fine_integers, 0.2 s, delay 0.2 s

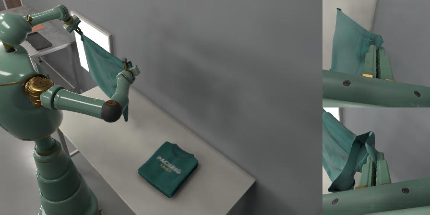R 550 -192 626, 72 62 -33, 69 -56 45, 4. L 549 378 621, 53 0 -85, 85 0 53, 3. Base. Camera -224 -1188 1496, 53 51 -68, 72 -69 5
54953,-19195,62552,-20258,-13986,-17453,441,54921,37835,62093,19108,19060,5449,321,0,0,0

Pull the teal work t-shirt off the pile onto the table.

54936,-19280,62561,-16087,-23441,-19455,176,54911,37904,62107,19091,19087,5462,91,-1,-1,-2
